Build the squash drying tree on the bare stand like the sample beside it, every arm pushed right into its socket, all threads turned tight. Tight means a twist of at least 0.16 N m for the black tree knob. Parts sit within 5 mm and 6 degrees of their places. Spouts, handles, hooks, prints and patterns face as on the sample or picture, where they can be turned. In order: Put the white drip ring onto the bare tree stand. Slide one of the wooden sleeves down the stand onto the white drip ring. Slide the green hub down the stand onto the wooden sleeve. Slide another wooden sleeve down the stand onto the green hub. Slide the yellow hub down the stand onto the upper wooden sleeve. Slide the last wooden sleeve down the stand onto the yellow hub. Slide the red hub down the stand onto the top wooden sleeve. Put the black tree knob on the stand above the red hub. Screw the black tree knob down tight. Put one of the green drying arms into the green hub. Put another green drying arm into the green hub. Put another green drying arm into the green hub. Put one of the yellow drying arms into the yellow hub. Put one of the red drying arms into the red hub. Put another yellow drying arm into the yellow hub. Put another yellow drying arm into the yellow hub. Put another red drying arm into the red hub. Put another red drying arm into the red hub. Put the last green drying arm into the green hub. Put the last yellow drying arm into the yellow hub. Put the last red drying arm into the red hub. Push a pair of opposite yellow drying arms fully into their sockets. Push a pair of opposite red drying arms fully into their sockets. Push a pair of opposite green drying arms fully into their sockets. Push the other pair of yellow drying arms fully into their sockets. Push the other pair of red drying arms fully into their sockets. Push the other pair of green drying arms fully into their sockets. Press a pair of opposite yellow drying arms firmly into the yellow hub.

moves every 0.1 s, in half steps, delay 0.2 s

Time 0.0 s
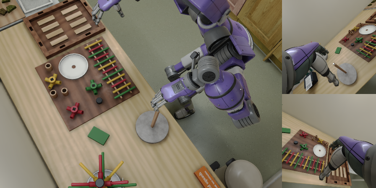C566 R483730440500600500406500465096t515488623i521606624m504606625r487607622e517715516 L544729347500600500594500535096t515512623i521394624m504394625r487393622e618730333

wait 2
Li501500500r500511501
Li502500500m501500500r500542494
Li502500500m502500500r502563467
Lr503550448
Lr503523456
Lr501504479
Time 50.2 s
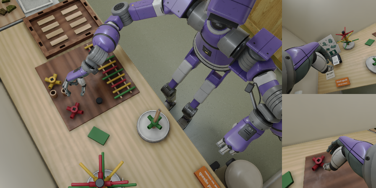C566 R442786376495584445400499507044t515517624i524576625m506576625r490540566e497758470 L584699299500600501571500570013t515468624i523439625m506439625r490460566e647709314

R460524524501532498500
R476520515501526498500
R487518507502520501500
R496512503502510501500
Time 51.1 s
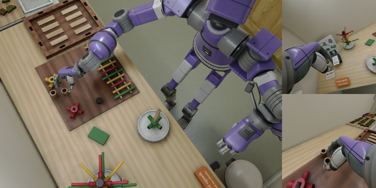C566 R428793385477585452410500543044t515517624i524576625m506576625r490540566e498761463 L583699299500600501571500570013t515468624i523439625m506439625r490460566e647709314

R499530497
R498536499
R500530500
R501518498
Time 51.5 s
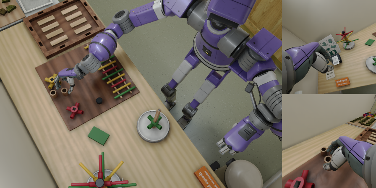C566 R428797384477585452410500543044t515517624i524576625m506576625r490540566e499762462 L583699298500600501571500570013t515468624i523439625m506439625r490460566e647709314

hold
hold
R499500502
Rt500503500i500497500m500497500
Rt500505500i500495500m500495500
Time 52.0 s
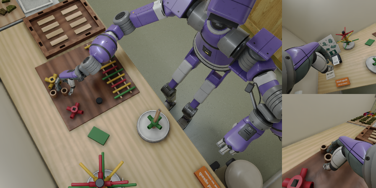C566 R428800384477585452410500543044t515517624i524576625m506576625r490540566e500764462 L584699298500600501571500570013t515468624i523439625m506439625r490460566e647709314

Rt500505500i500495500m500495500
Rt500505500i500495500m500495500
Rt500504500i500495500m500495500
Rt500504500i500495500m500495500
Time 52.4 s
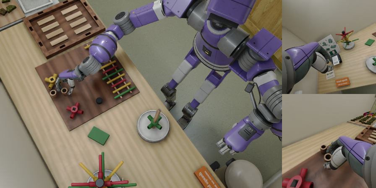C566 R428800384477585452410500543035t515522624i524571625m506571625r490540566e500764462 L583699298500600501571500570013t515468624i523439625m506439625r490460566e647709314

Rt500505500i500495500m500495500
Rt500505500i500495500m500495500
Rt500500499i500494500m500500499
Rt501507498i499497499m500497498
